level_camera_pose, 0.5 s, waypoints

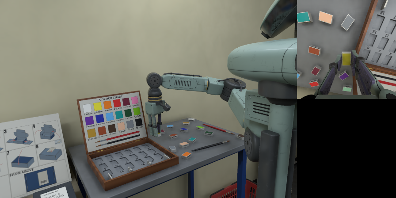R 18 352 938, 0 100 0, -71 0 -70, 24. Base. Camera 422, -1 20 98, 100 6 0
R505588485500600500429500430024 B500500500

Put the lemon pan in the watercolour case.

R466585458500600500416500445015
